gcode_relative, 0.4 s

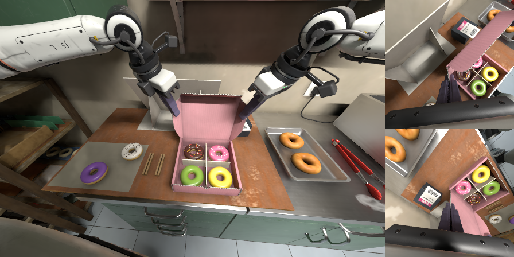R 548 -50 219, 24 29 -93, -76 65 1, 2. L 500 187 220, 34 -17 -93, -45 -89 0, 2. Base. Head 16 42. Camera 151 23 482, 72 20 -67, 27 -96 0

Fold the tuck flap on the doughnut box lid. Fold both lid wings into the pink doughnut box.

T1 G91 G1 X-8.1 Y11.9 Z-0.7 A0.0 B0.1 C-26.0 S0.0
T2 G91 G1 X-1.9 Y-13.9 Z0.4 A-0.2 B0.1 C26.1 S0.3
